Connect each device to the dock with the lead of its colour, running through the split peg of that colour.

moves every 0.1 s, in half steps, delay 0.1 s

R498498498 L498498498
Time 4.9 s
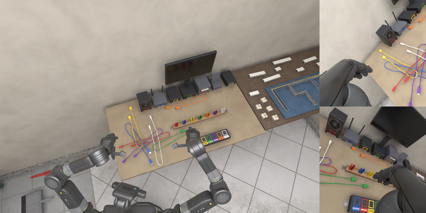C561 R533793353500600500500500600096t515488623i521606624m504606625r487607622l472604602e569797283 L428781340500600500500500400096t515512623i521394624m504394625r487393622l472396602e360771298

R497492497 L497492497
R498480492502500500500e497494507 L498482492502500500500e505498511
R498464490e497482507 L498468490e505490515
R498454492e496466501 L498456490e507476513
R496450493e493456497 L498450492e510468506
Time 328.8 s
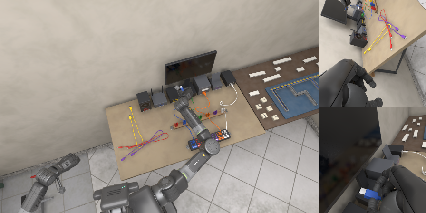C561 R527811451465568564588502547002t517537606i518563607m506545562r490543556l478541551e561792341 L363806327475591534419500441012t515472624i515434626m506457574r490460566l478461560e323781230

R421562450490512494500
R412572446489512494500
R410576444487514495500
R417580447484514493500e441548531 L500498498502502498500
R426588451481516490500e435548531 L500498498503504495500
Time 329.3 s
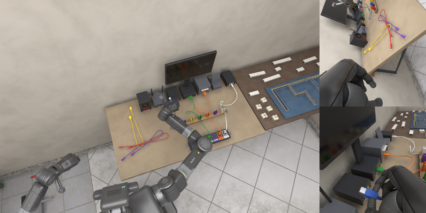C561 R506830438475576560593502536002t519537606i518563607m506545562r490543556l478541551e553802346 L363806327475591534419500441012t515472624i515434626m506457574r490460566l478461560e323781230

R444596461476516485500 L497500497505506493500
R463602471472516484500 L497498497508508490500
R484590481472514484500 L497498497508508490500
R495566489479510488500 L499498496507508492500
R501534496489506494500
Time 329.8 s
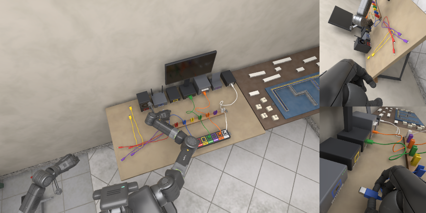C561 R496855429494590543597496523002t519537606i518563607m506545562r490543556l478541551e536814352 L362807327484590540416509447012t515472624i515434626m506457574r490460566l478461560e323783227

R503512497495502497500 L502498498502502498500
R502498498
L500498498
hold
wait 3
R500498502500498500500
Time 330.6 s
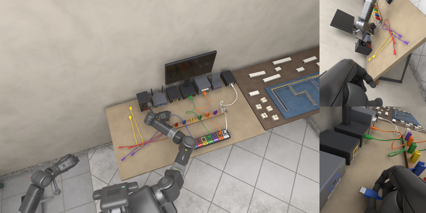C561 R496858429496592540597495522002t519537606i518563607m506545562r490543556l478541551e533816353 L362806327486590541415511448012t515472624i515434626m506457574r490460566l478461560e323784226

R495496524501492496500
R489496545502486489500
R485496552502486489500e465488518
R486498546500490492500
R492494528
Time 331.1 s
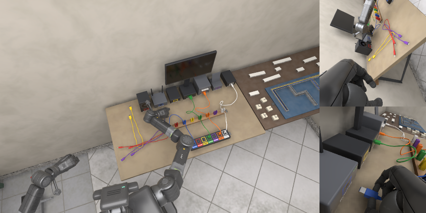C561 R494858436498592540595490529002t519537606i518563607m506545562r490543556l478541551e528815356 L362806327486590541415511448012t515472624i515434626m506457574r490460566l478461560e323784226

hold
hold
R502498498
hold
hold
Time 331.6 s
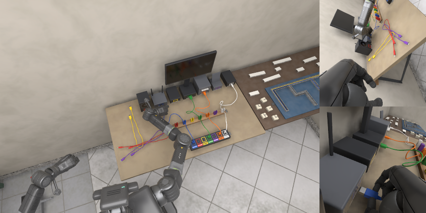C561 R493858440499592540594488531002t519537606i518563607m506545562r490543556l478541551e525814357 L363806327486590541415511448012t515472624i515434626m506457574r490460566l478461560e323783226

hold
hold
R500498500500498508500
R499498504499496513500
R500498508498496511500
R500498508
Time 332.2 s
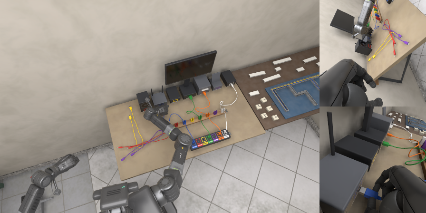C561 R493858441493592539594493533002t519537606i518563607m506545562r490543556l478541551e526814356 L362806327486590541415511448012t515472624i515434626m506457574r490460566l478461560e323783226

R498496509
R496496509
hold
hold
hold
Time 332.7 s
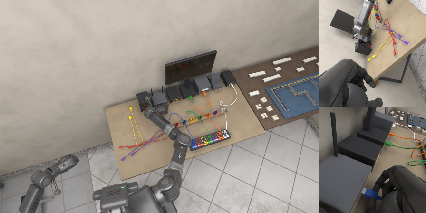C561 R492858443492592539594495533002t519537606i518563607m506545562r490543556l478541551e525814357 L362806327486590541415511448012t515472624i515434626m506457574r490460566l478461560e323784226

R498498502498504500500t501517490i503484492m500500501
R497496503496508501500t502520487i504481489
R495496505498508500500
R495498507t502521486i504480488
R493498508500502500500m500500499
R494496510500504500500t503520486
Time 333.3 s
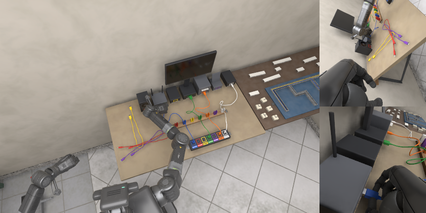C561 R492858444494592538596495528002t517537606i518563607m506545563r490543556l478541551e522814358 L362806327486590541415511448012t515472624i515434626m506457574r490460566l478461560e323784226

R494498510
R494498510500502500500
R493496508
R493496508502500502500
Rt506519488i504479486
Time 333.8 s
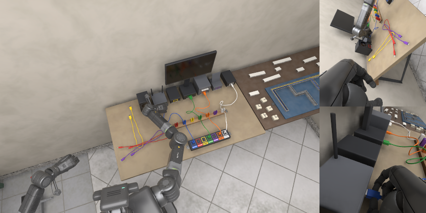C561 R492858445495593537597495526001t515538605i519564608m506545562r490543556l478541551e518813359 L363806326486590541415511448012t515472624i515434626m506457574r490460566l478461560e323784226

hold
hold
R495498505498504500500
R495498507498508500500
R493498508498506500500
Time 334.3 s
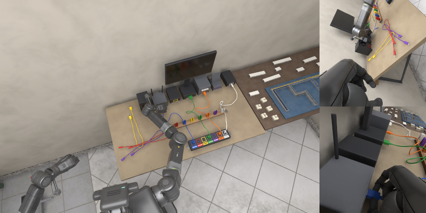C561 R491858445495593538597495524001t515538605i518563608m506545562r490543556l478541551e518813359 L363806326486590541415511448012t515472624i515434626m506457574r490460566l478461560e323784226

R494498510
R495498507500500500500
hold
hold
R500498500t503510495i502489494 Lt500506500i500495500
R503498493t500499500i500499500 Lt500511500i500489500
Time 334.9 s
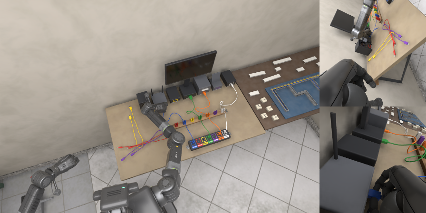C561 R491859446496593537598496521001t515538604i518563608m506545562r490543556l478541551e515813360 L363806326486590541415511448012t515472624i515434626m506457574r490460566l478461560e323784226

R503498493500500500500i500501500 Lt500511500
R503496493t499498500i500502500
R503474485t500498502i500502500
R509448476500498500500t500497501i500502500
R521420465507488505500t500497501i500503500e574478490
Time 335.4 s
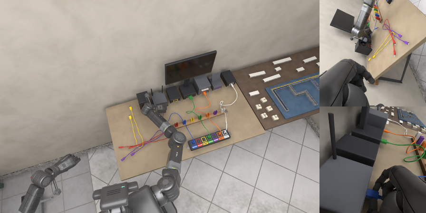C561 R491857444496593537598496521004t516536605i518566608m506545562r490543556l478541551e518813359 L362807327486590541415511448029t515484624i515423626m506456574r490460566l478461560e323784226

R532410458514478507500t500495500i499501500m500499504r500499504l500500502e607472476
R542416456521466510500t501495500m500499506l500499503e626466460
R542428460523458513500t501495501i500499500m500500506r500498507l501498506
R537434461523454513500t501497500m500500506r500500504 L500498498502500502500
R526438459523450511500t501498500m500500506r500501503l500500503 L498500498
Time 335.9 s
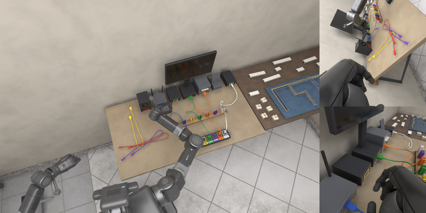C561 R499836435480586547590498543011t516530606i517567608m506544568r490542560l478540555e545805351 L363806327486590541415511448029t515484624i515423626m506456574r490460566l478461560e323783226

R513444456521448510500r500500502l500500502 L492498500503500503500
R499450451518448506500l500500502 L489498498505498505500
R482456447515446503500m500500501 L485498497505498505500
R470462445513446501500r500499501 L483498498505498505500
R455472442507446496500 L479498498508498507500
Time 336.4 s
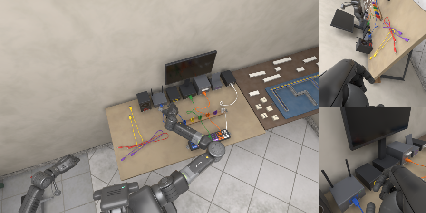C561 R500822423452576545562492578012t517528606i517567608m506544574r490541564l478539559e569785333 L361806327483588544415510448029t515484624i515423626m506456574r490460566l478461560e323784224

R442480441507446492500r500499501 L477500499510498510500
R430484442504446491500 L475500499510498510500
R421488440504446489500r500500501 L473498498510498510500
R419490440503446487500 L473498498510498510500
R417490438503446487500 L473500498510498510500
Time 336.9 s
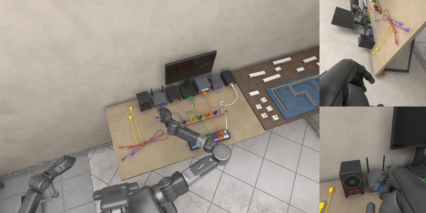C561 R483817406441577522517485597012t517528606i517567608m506544574r490540566l478540559e572776328 L354806327476582551416508447029t515484624i515423626m506456574r490460566l478461560e324784219

R417490438501446487500 L473500500510498510500
R417490438503446485500 L473500500511498512500
R417490438503446485500 L473500500510498510500
R415490439503446487500e450558552 L473500500510498510500
R415490439503446487500 L473498500510498510500
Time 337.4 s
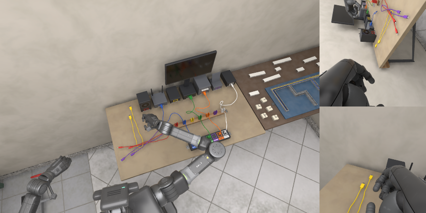C561 R461815389447585495466484593012t517528606i517567608m506544574r490540566l478540559e566789336 L347806327467574558416505446029t515484624i515423626m506456574r490460566l478461560e325784214

R417490438503446487500 L473498500510498510500
R414492437503446485500 L473500498512498510500
R414492437503446485500 L473500498512498510500
R414490435503446487500 L475500499511498512500
R416490436503448487500 L473500500511496512500
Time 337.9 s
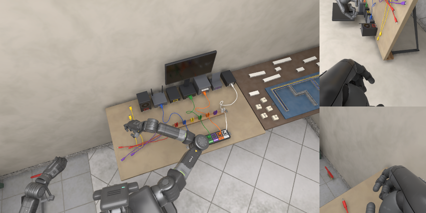C561 R439813372466591475424489565012t517528606i517567608m506544574r490540566l478540559e545802352 L340806327460564565416503445029t515484624i515423626m506456574r490460566l478461560e326784209

R417490438503450487500 L475500499510498510500
R421492440501452487500 L477498499510498508500
R438492450502460489500 L481498498508498508500
R455494463503470493500 L487498499506498507500
R477496478502484498500
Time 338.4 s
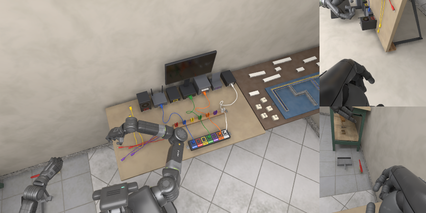C561 R418812356490594467403499525012t517528606i517567608m506544574r490540566l478540559e516803363 L332806327453555569418500443029t515484624i515423626m506456574r490460566l478461560e327784205

L502496500
hold
hold
hold
hold
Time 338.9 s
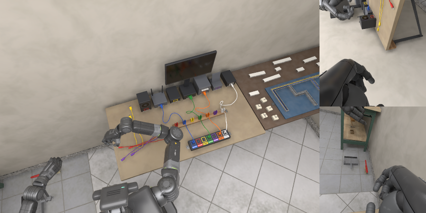C561 R415811353494594467402500518012t517528606i517567608m506544574r490540566l478540559e511803364 L331805327452553570418500443029t515484624i515423626m506456574r490460566l478461560e327784205

R502498502
R505498503
hold
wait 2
B500501498
B501505491
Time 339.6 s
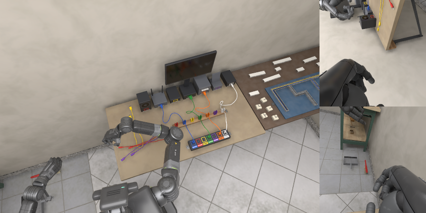C561 R416811354494594467402500518012t517528606i517567608m506544574r490540566l478540559e511803364 L331805327452553570418500443029t515484624i515423626m506456574r490460566l478461560e327784205

B502510480
B504516469
R498500498 B506521459
B507525449
B508529441
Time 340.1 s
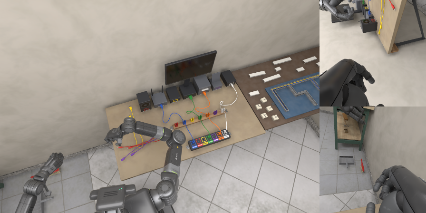C561 R419811355491594468404500527012t517528606i517567608m506544574r490540566l478540559e515803357 L333805336458553573413500450029t515484624i515423626m506456574r490460566l478461560e317784215

B509534433
B511537427
B511538422
B512539420
B512540419
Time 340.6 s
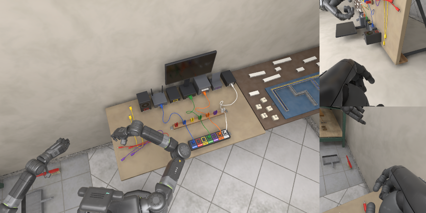C561 R427811358483594471413500550012t517528606i517567608m506544574r490540566l478540559e521803336 L339805361477553582404500473029t515484624i515423626m506456574r490460566l478461560e295784247

B512540420
B511538423
B511537427
B510534431
B509531438
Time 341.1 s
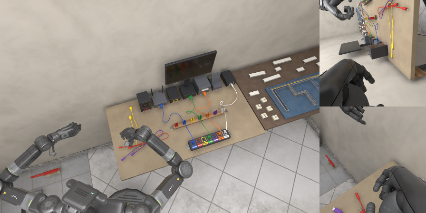C561 R438811359475594477431500573012t517528606i517567608m506544574r490540566l478540559e522803311 L355805387502553585400500502029t515484624i515423626m506456574r490460566l478461560e279784291

B507527446
B506522456
B505517465
B503512476
B501507487
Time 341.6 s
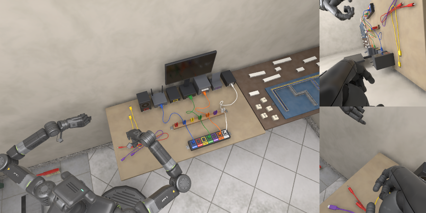C561 R445811358472594482446500584012t517528606i517567608m506544574r490540566l478540559e518803295 L368805402518553583402500521029t515484624i515423626m506456574r490460566l478461560e276784321

hold
hold
hold
hold
hold
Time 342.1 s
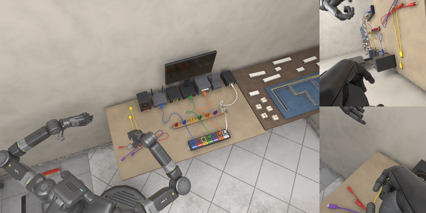C561 R446811358471594483448500585012t517528606i517567608m506544574r490540566l478540559e518803293 L371805403520553582403500523029t515484624i515423626m506456574r490460566l478461560e276784325

hold
hold
hold
R496520493
R492546490
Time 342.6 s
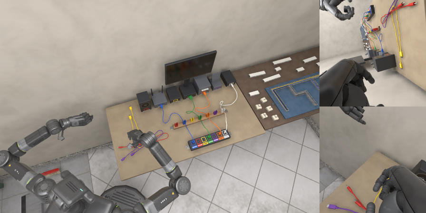C561 R446812358471594483448500585012t517528606i517567608m506544574r490540566l478540559e518803293 L370805403520553582403500523029t515484624i515423626m506456574r490460566l478461560e276784325

R486574485
R484588481
R481600480
R479602478500498500500
R479600478
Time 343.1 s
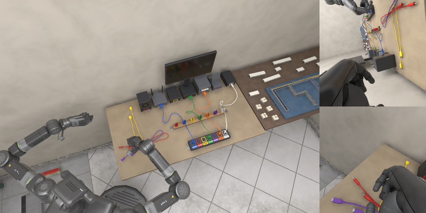C561 R441834354471594482448500585012t517528606i517567608m506544574r490540566l478540559e517813287 L370805403520553582403500523029t515484624i515423626m506456574r490460566l478461560e276784325

R482592482
R486572485
R489554488
R496528493
R499510496
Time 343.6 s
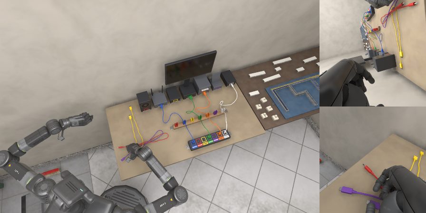C561 R437854350471594482447500585012t517528606i517567608m506544574r490540566l478540559e515823281 L370805403520553582403500523029t515484624i515423626m506456574r490460566l478461560e276784325

hold
hold
R492508490
R482520482500502502500
R482528482
R490528490
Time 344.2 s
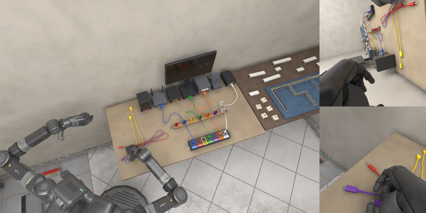C561 R435857348471594482448500585012t517528606i517567608m506544574r490540566l478540559e514826279 L370805403520553582403500523029t515484624i515423626m506456574r490460566l478461560e276784325

R497524495
R500518498
R500510500
R500506500
R497502505
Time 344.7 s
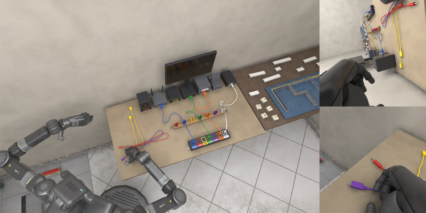C561 R433863347470594482448500585012t517528606i517566608m506544574r490540566l478540559e513828278 L370805403520553582403500523029t515484624i515423626m506456574r490460566l478461560e276784325

R494502510
R491502514
R489500515
R494494510
R499488504i499503502
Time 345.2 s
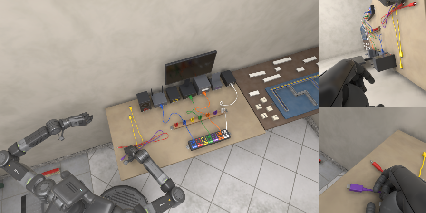C561 R431863350470594483448500585011t517528606i518564607m506544574r490540566l478540559e511829281 L370805403520553582403500523029t515484624i515423626m506456574r490460566l478461560e276784325

R509482502
R519480502
R532488505i500499499
R539496508
R539502512
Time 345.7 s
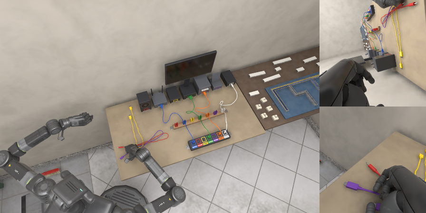C561 R434860351471594482448500585012t517528606i517567608m506544574r490540566l478540559e512827281 L370805403520553582403500523029t515484624i515423626m506456574r490460566l478461560e276784325

R532508514
R518512508
R507516503
R502512498e502498500
hold
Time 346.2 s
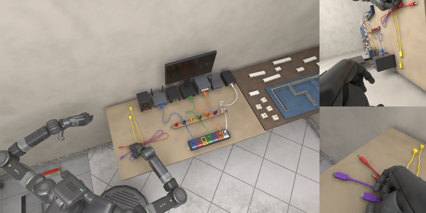C561 R441863354470594482448500585012t517528606i517566608m506544574r490540566l478540559e513826279 L370805403520553582403500523029t515484624i515423626m506456574r490460566l478461560e276784325

R501504496
Ri500500501
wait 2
R501498496
R501492496498498498500
R503492493i500500501
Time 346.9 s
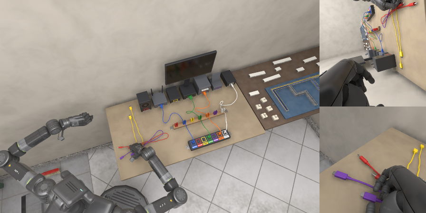C561 R441863354470594483448499585012t517528606i518566608m506544574r490540566l478540559e514826279 L370805403520553582403500523029t515484624i515423626m506456574r490460566l478461560e276784325

R504496491500498500500
R505504493
R503506495i500500499
R502506498
hold
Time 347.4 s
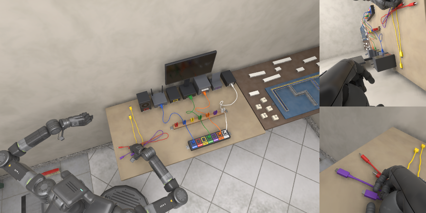C561 R442863353471594482447500585012t517528606i518566608m506544574r490540566l478540559e515825279 L370805403520553582403500523029t515484624i515423626m506456574r490460566l478461560e276784325

hold
R502502498
hold
Ri499499501
Rt500502500i500498501
Rt500505500i500496500
Ri500495500
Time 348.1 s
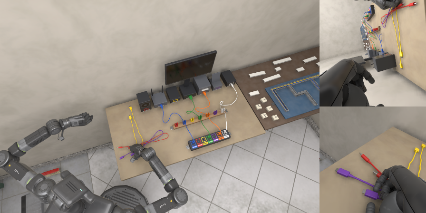C561 R442863353471594482447500585012t517528606i517566608m506544574r490540566l478540559e515825278 L370805403520553582403500523029t515484624i515423626m506456574r490460566l478461560e276784325

hold
Ri500495500
Rt500501500i500495500
Rt500502500
Rt500502500i500495500
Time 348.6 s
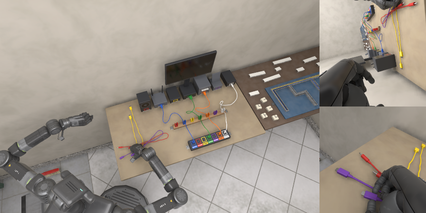C561 R442863353471594482447500585004t517533606i518561608m506544574r490540566l478540559e515825278 L370805403520553582403500523029t515484624i515423626m506456574r490460566l478461560e276784325

Ri500497500
Rt501504498i501494497m500500499r500500499
Rt501510494i502489493m500500497r500500497l500500498
Rt502515492i503485491l501500497
Rm500500497r500500497
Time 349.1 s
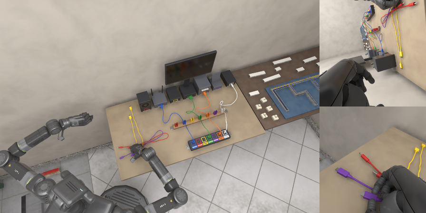C561 R442863353471594482447500585001t518535606i518559608m506544573r490540565l478540559e515825278 L370805403520553582403500523029t515484624i515423626m506456574r490460566l478461560e276784325

Rm500500497r500500497l501501498
Ri502485491m500500497r500500497l500500498
Rm500500497r500500497l500500498
hold
Rt501515492m500500497r500501497l500501498
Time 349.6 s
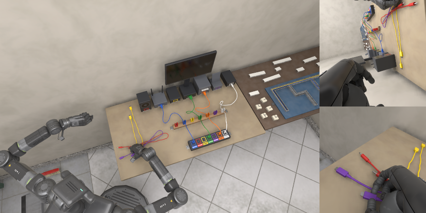C561 R442863353471594482447500585001t518535606i520559608m506544568r490540560l479540555e515825278 L370805403520553582403500523029t515484624i515423626m506456574r490460566l478461560e276784325

R500500498
Rm500500497l500501498
Rm500501498r499501498l500501498
hold
hold
Rm500501499r500502499
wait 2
